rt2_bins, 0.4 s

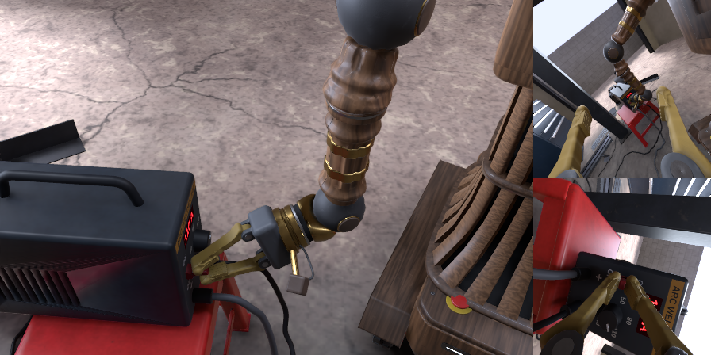R 496 -413 408, 69 -65 -33, 16 -31 94, 8. L 361 75 718, 0 -100 -7, -91 3 -41, 100. Camera 818 -117 1000, -62 -37 -69, -51 86 -1

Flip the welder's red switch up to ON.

0 128 127 133 138 134 128 255 128 128 128 128 128 128 0
